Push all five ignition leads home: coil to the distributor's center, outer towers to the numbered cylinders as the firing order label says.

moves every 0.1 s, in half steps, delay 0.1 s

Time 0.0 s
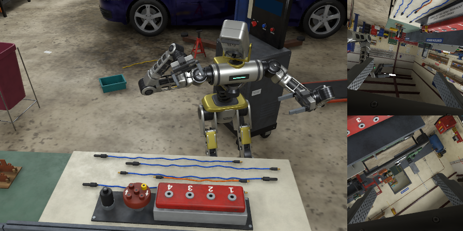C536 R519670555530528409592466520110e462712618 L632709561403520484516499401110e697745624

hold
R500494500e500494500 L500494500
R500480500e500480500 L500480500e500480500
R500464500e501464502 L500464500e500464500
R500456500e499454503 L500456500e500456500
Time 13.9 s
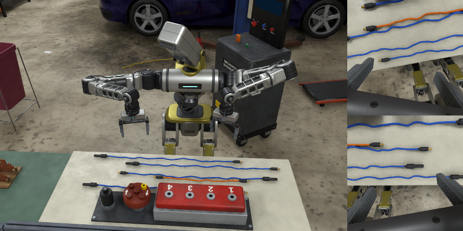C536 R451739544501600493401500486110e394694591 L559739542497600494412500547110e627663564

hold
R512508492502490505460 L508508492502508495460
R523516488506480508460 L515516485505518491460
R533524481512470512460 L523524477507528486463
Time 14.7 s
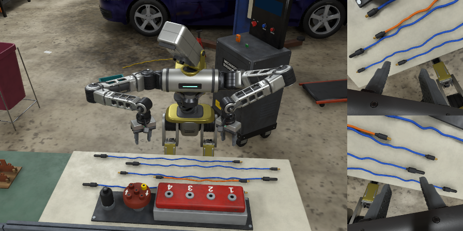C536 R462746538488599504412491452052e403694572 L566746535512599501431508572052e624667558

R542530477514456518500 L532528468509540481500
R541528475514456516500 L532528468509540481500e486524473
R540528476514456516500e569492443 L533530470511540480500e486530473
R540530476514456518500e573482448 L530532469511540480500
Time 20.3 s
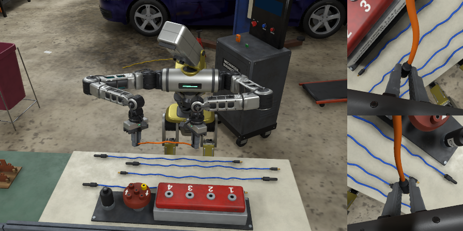C536 R452740528496597477425482437015e397690584 L520740524495598482451513586015e595682535

R441464476479530477500 L378464482488480527500e419490490
R439466461479530477500 L381470470490482526500e419496494
R439472437481528478500 L387478452489482525500e422504497
R440482419482526479500 L393484436488484523500e421510500
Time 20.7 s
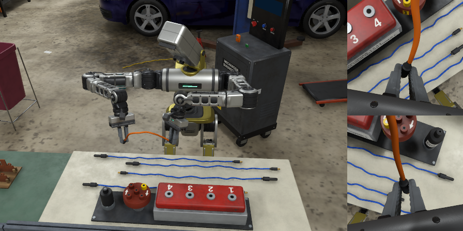C536 R439732523506592462410489458015e392694600 L493732521478593472436508576015e577680533

R448500407484522483500 L402494421491486519500e425518503
R457516403485516487500 L414508409492488517500e428528506
R466536404487512490500 L426528402489490516500e433538508
R475550408486510493500 L438544400488492516500e440550507
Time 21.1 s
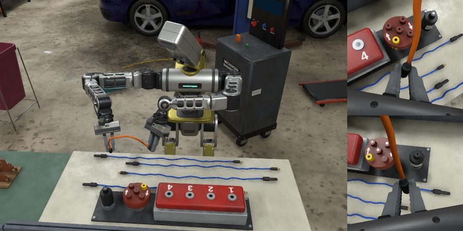C536 R427731504511586450403498475015e392694597 L471730505469587463427503568015e560683534

R484562420484506494500 L457562408489496514500e450556507
R492564433487502495500 L472572418490498511500
R497554453490500498500 L487562440490498507500
R500536470 L496546462493500503500
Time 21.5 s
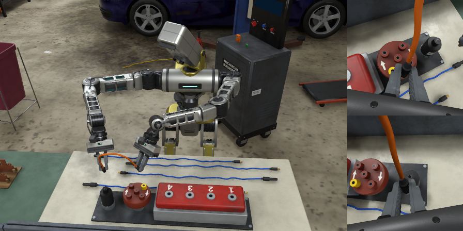C536 R422743486513579441402501480015e395696588 L460742485461581455424499565015e548695536

R501518487 L503524481
R503508497 L503508492498500501500
R503502501498500501500
hold
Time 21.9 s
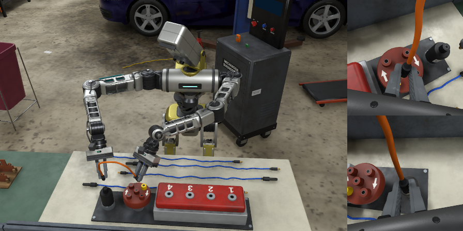C536 R422748482513578439402500480015e396698585 L459748480460578453424500565015e546700537

hold
R501504497495500498500 L498504496495500504500
R501506493485500496500 L497506493489500509500
R500508491476500495500 L496508491481500517500
